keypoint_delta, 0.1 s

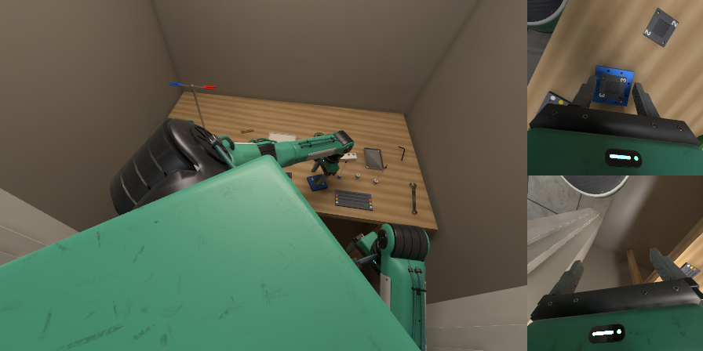R 287 666 158, 0 100 0, -48 0 88, 110. L 238 818 584, -27 96 -7, -25 0 97, 60. Camera 1683, 0 81 58, 100 0 0

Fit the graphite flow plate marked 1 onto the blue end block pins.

R500500500500500500500500500 L479487508499501498502501499
